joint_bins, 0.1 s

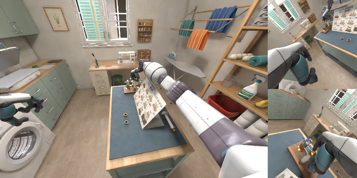R joints 80 19 -53 41 63 -59 -13, 984 -189 189, 0 -1 -100, 90 44 0, 15, tips 24 32 133, 26 80 135, 9 55 93. L joints 100 96 -85 130 83 -60 19, 483 421 343, -1 0 -100, -95 30 1, 17, tips 24 -32 133, 25 -85 135, 8 -54 93. Torso joints 561. Base. Camera 123 -16 707, 79 -15 -59, -18 -98 0

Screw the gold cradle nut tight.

126 131 125 137 117 129 151 29 128 129 128 128 128 128 128 128 128 128 128 128 128 128 128 128 37 128 128 128 128 128 128 128 128 128 128 128 128 128
